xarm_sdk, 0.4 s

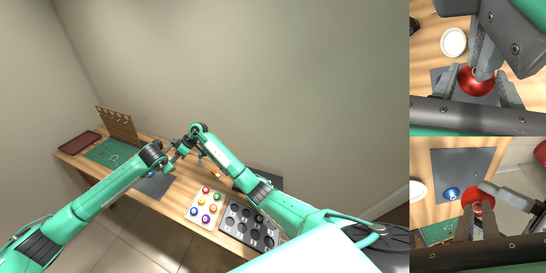R 638 -42 959, -1 68 -73, -89 34 32, 13. L 635 -25 946, 48 -22 -85, -84 -41 -37, 54. Camera 137 -29 1506, 73 -26 -63, -34 -94 0
right.set_servo_cartesian([637.6, -41.8, 959.4, 156.5, 36.9, -125.4])
right.set_gripper_position(97)
left.set_servo_cartesian([634.7, -25.1, 946.4, -156.6, -22.3, -73.3])
left.set_gripper_position(416)

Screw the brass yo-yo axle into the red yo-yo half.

right.set_servo_cartesian([637.5, -43.2, 960.3, 201.8, 37.8, -56.8])
left.set_servo_cartesian([634.7, -25.4, 946.4, -156.6, -22.2, -73.3])
left.set_gripper_position(345)
